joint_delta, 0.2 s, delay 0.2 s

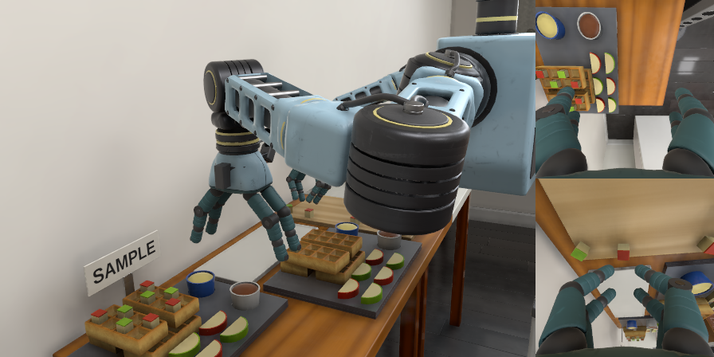R joints 86 46 -105 87 -73 58 34, 516 -158 924, 0 38 -93, -100 1 1, 26, tips 19 -21 131, 19 21 131, -19 21 131, -19 -21 131. L joints 108 109 -100 137 -89 99 -146, 290 385 1052, 0 0 -100, -100 -9 0, 112, tips 19 72 127, 19 -72 128, -19 -73 128, -19 72 127. Torso joints 760. Base. Camera -127 889 1331, 57 -78 -28, -81 -58 -4

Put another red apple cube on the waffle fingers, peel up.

R499500499499498499500500t500500500i500500500m500500500r500500500 Li500500500m500500501r500499500 B500500500
